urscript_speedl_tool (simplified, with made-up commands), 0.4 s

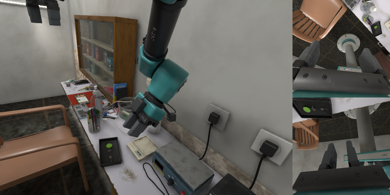R -15 281 361, -52 82 -23, 50 8 -86, 26. L -380 19 625, 0 100 0, 91 0 -42, 94. Camera 461, 4 43 90, 99 -10 0

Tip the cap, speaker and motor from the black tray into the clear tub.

right: speedl(in_tool([0.013, -0.053, 0.179, 0.19, -0.40, 0.44]), a=5)
right: rq_move(185)
left: speedl(in_tool([0.000, 0.000, 0.000, 0.00, 0.00, 0.00]), a=5)
left: rq_move(0)
